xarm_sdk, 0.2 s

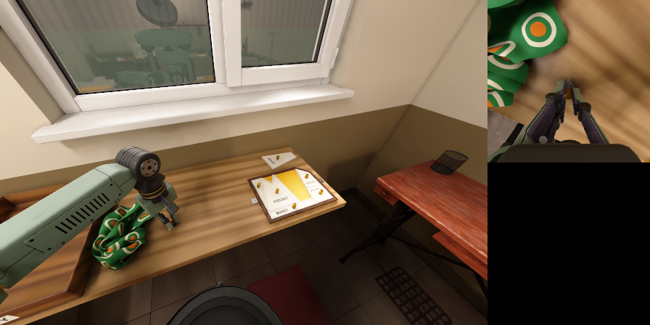R 576 141 28, 0 0 -100, 63 -78 1, 10. Base. Head -14 40. Camera 238 -21 517, 74 -19 -64, -25 -97 0
arm.set_servo_cartesian([576.5, 141.3, 27.7, 179.7, 0.0, 39.0])
arm.set_gripper_position(72)
base.move(0.0, 0.0, 0.0)
head.move(-14.4, 40.1)

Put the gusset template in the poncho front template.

arm.set_servo_cartesian([576.7, 138.1, 42.7, 179.7, 0.0, 40.5])
arm.set_gripper_position(0)
